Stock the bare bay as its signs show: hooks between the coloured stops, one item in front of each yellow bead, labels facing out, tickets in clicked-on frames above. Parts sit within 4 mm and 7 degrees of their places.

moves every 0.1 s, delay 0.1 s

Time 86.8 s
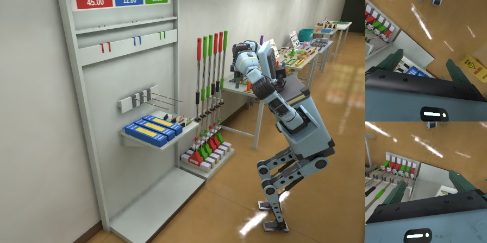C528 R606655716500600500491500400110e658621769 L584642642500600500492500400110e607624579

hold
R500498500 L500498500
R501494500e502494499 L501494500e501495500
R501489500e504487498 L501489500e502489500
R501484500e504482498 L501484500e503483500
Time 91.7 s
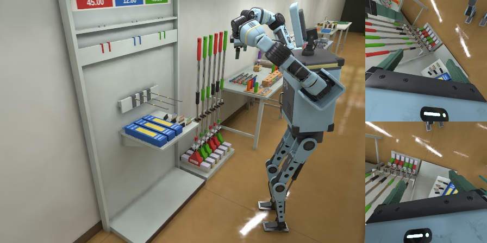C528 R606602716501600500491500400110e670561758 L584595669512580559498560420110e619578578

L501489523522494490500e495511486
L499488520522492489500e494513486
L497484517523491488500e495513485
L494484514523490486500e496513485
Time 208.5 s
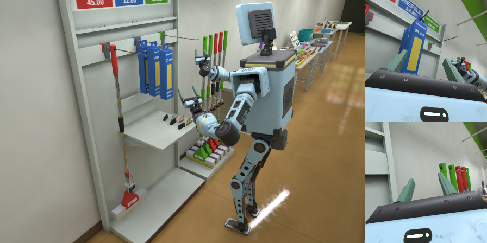C528 R535619783487446583599494512060e614666756 L505646640463440571589500546091e556666531

R517502551504518502500
R515503547503517502500
R512502535502513502500
R507501522502508501500
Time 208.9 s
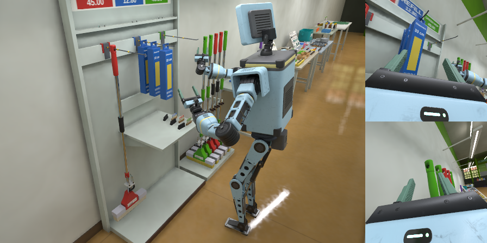C528 R541620805511441580599498485060e611660757 L506646640463440571589500546091e556666531

R503501511
hold
R500501501499500500500
R500500500
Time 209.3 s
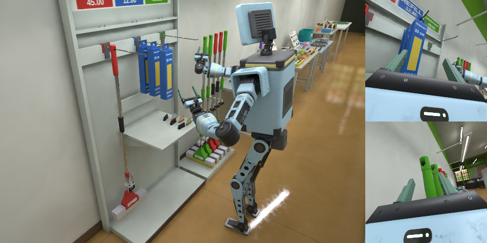C528 R544620814520439577597500475060e609657757 L505646640463440571589500546091e556666531

hold
R500500500
hold
hold
R502498507500500500492
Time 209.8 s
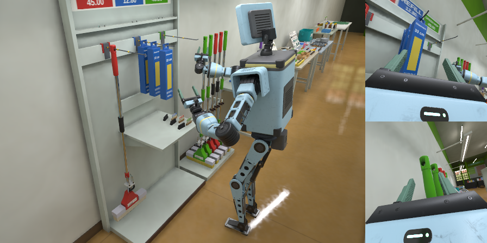C528 R544620814520440577597500474060e609657757 L505646640463440571589500546091e556666531

R504495515
R506493522
R507493526500499500500
R507495527
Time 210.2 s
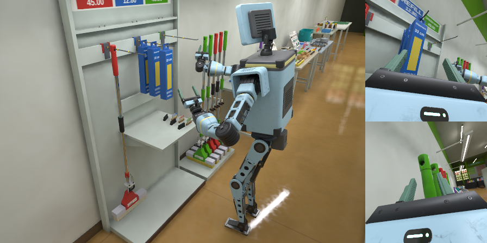C528 R546618821520440577597500474052e609655758 L505646640463440571589500546091e556666531

R507498525
R506500520
R504500514500500500460
R502500508500500500460
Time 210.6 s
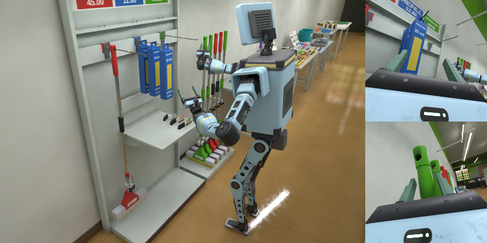C528 R549617831520440577597500475052e610652760 L505646640463440571589500546091e556666531

R500500503500500500460
R500500501500500500465
hold
hold
hold
